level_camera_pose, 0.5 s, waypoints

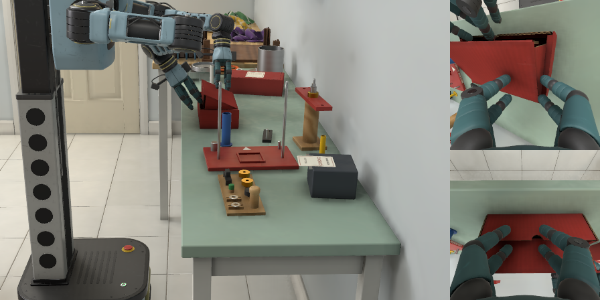R -88 572 1994, 57 82 5, -8 0 100, 43, tips 18 -30 131, 19 30 131, -19 30 130, -19 -30 131. L 4 552 2105, 3 91 -42, -7 42 91, 44, tips 18 31 131, 19 -30 131, -19 -30 131, -19 30 131. Base. Camera 644, 1 35 94, 100 -2 0
R478643749557582505492500600043t500500500i500500500m500500500r500500500 L501638776503591458493542591044t500500500i500500500m500500500r500500500 B500500500

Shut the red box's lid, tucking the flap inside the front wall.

R478642749557582505492500600043t500500501m500500501 L501640776503592461493539592050t501505501i500501500r500508501
